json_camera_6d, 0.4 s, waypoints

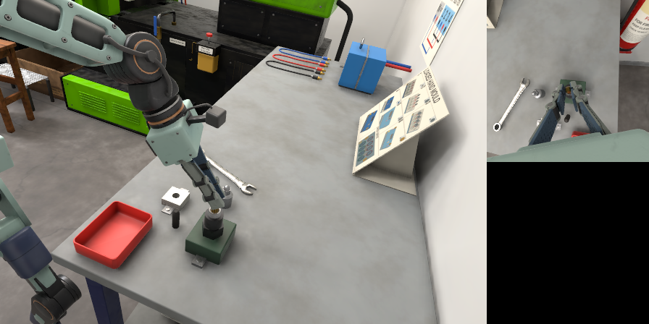R -55 63 599, 35 74 57, -1 61 -79, 14. Camera 1413, 14 -79 -60
{"arm": {"position": [-0.055, 0.063, 0.599], "rotation": [0.935, -0.277, -0.221, -0.007, 0.609, -0.793], "gripper": 0.014}}

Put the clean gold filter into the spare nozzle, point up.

{"arm": {"position": [-0.057, 0.074, 0.607], "rotation": [0.934, -0.278, -0.223, -0.007, 0.610, -0.792], "gripper": 0.000}}
